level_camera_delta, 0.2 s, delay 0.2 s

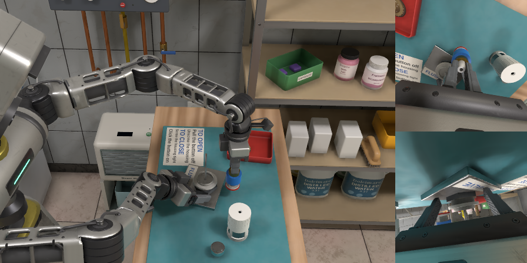R 4 980 837, 60 62 51, -65 0 76, 88. L 111 883 834, 0 100 0, 9 0 -100, 15. Base. Camera 1018, 1 67 74, 100 -1 0

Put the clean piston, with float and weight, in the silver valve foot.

R498525497496500505500 L482417508500500501485
